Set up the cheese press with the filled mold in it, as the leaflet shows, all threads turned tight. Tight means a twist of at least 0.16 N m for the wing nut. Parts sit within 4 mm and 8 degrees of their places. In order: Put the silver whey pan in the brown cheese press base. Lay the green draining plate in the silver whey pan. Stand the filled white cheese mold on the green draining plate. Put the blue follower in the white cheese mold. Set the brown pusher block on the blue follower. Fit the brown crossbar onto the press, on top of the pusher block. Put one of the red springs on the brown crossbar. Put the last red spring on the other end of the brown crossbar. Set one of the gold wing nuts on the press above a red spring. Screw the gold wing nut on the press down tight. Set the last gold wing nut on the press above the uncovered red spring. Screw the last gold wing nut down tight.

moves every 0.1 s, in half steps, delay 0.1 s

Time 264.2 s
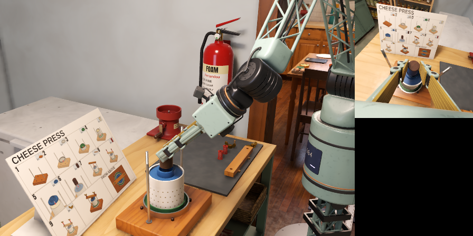C522 R497618482434570526536500593038e610477524

R500518500
R500520500
R500520500
R500516500
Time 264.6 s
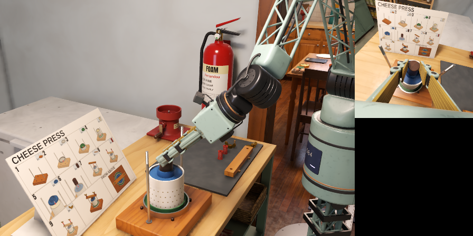C522 R497622482434570526536500593038e608479523

R500512500500500500516
R500506500
hold
hold
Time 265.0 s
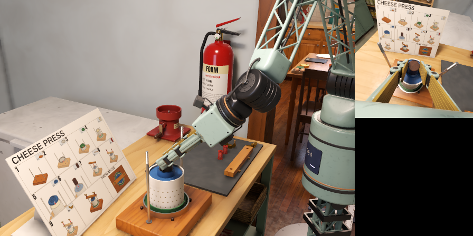C522 R497624482433570526536500593045e607480521

hold
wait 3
R506494498
R514484497498504498500
R528466497494510498500
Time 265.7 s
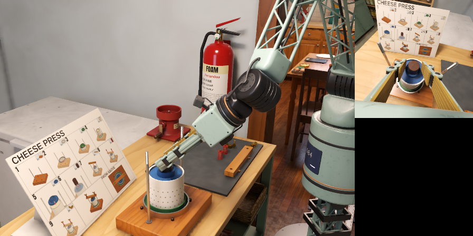C522 R498624482434570526536500593054e608480522

R540456498490516498500
R552448498488524495500
R558452501486530493500
R560460507484534491500
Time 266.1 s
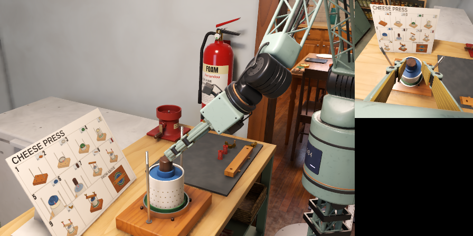C522 R506615481438573528547505588054e614474525

R559470517484534491500
R555486527484534491500
R554500537484534491500
R552514546482534491500
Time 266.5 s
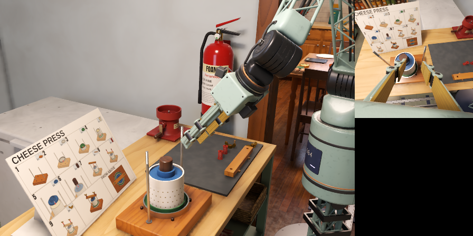C522 R519608484449580532567513573054e620468530

R550522554482534491500
R547532560484534491500
R549538562484534489500
R549544564484534489500
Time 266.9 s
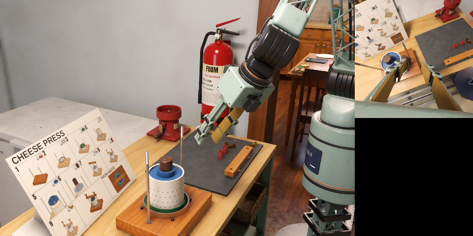C522 R530613496461586532583519552054e622463537

R547546570482534491500
R547550572482534491500
R547554576482534489500
R545556576484534489500
